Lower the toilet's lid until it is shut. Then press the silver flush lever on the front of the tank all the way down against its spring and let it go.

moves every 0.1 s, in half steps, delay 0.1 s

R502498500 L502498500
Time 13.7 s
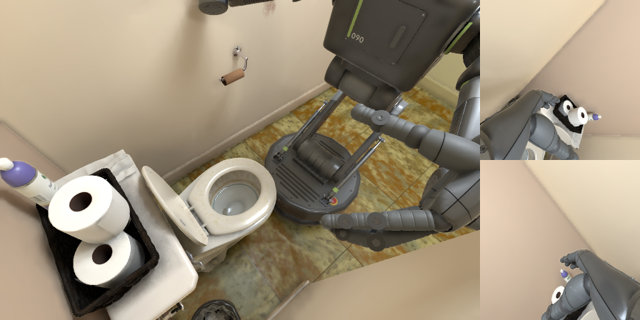C558 R467539372482521404402500518096t515488623i521606624m504606625r487607622l472604602e480588461 L529551283414529542528456586096t515512623i521394624m504394625r487393622l472396602e605600297

R500502490502500500500t500506501i500494501m500494500r500494500l500496502 L498504504498498500500
R495510472504498498500t500511501i500489501m500488500r500488500l500491504 L492514508496496500500
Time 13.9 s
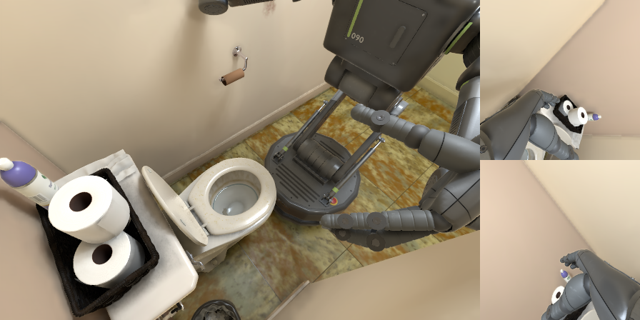C558 R467539372482521404402500518096t515488623i521605624m504606625r487606622l472604602e480588461 L529551283414529542528456586096t515512623i521394624m504394625r487393622l472396602e605600297

R488522450508496496500t500511501i500488501m500488500r500488500 L482526513492492500500
R483534433510494494500t500512500i500488500m500488500r500488500 L475538515490490500500
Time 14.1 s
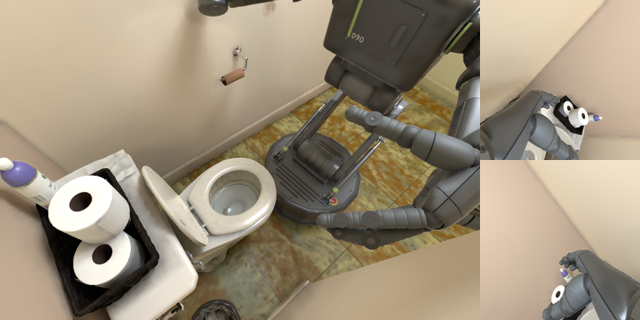C558 R466541369483523404402501518085t515496624i521596626m504597625r488597622l472598605e480588459 L528553284413529540526458587096t515512623i521394624m504394625r487393622l472396602e605601298

R483546419514492493500t500512500i500489500m500488500r500488500l501495503 L469550517488488498500
R485556413516490493500t500512500i500490500m500488500r500488500l501490503 L465560517488486498500
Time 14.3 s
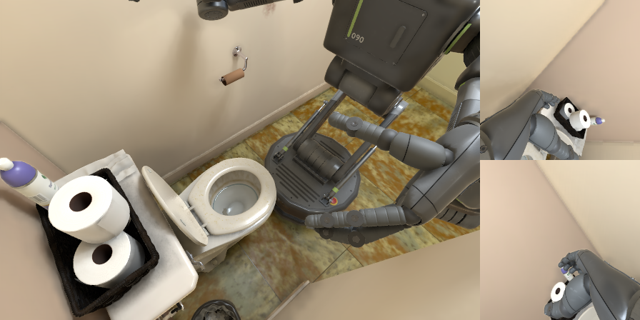C558 R464544362486526405401502516071t515503624i521589626m504590625r488590622l472595606e480589455 L525557286412531536523461589096t515512623i521394624m504394625r487393622l472396602e605604299

R493568412518488493500t500502500i500499500m500496500r500494500l500490502e504514452 L461570516488484496500
R505578420518488495500t500510500i500496500m500498500r500495500l500491501e506518460 L456578514488484492500
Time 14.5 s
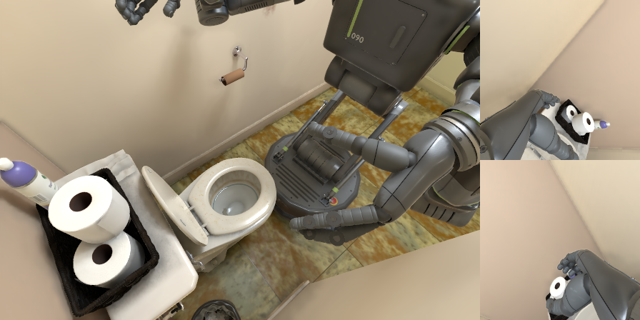C558 R462551353490532406401504512057t515510624i521583626m504583625r488583622l473588609e480591449 L521563287411533531518465592096t515512623i521394624m504394625r487393622l472396602e605608302

R507586424520486497500t500501500i500497500m500497500l500498500e509520466 L456582512488484490500
R497588426522484499500t500503500i500495500m500495500r500496500l500496500 L456584510490484488500
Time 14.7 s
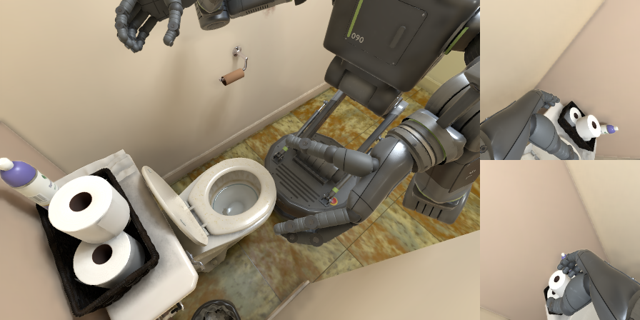C558 R463556347493537407401505509057t515511625i521584626m504583625r488581622l472584609e480592446 L518569287410536526514467593096t515512623i521394624m504394625r487393622l472396602e605612304

R485590427522482501500t500501500i500499500m500499500r500498500 L458586508489486486500
R479596433522480503500t501515498i500493499m500497499l500497500 L458588504491488484500
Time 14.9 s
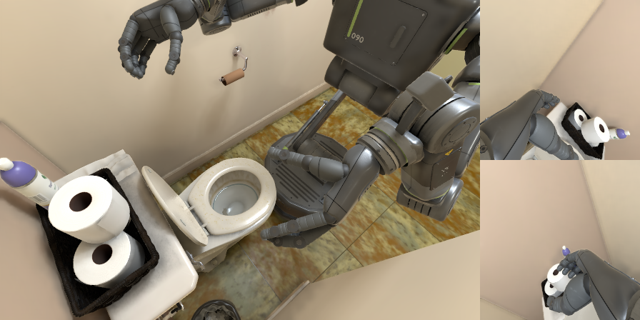C558 R463567338499545411400504503051t515514625i521580626m504579625r488578622l472582609e481594442 L513580288411541519506471595096t515512623i521394624m504394625r487393622l472396602e605615307

R476600443522478507500t500501500i500498500m500498500 L460588500491488484500
R472602453524478509500t500505500i500496500m500497500e506512492 L462586497493488482500e491514518
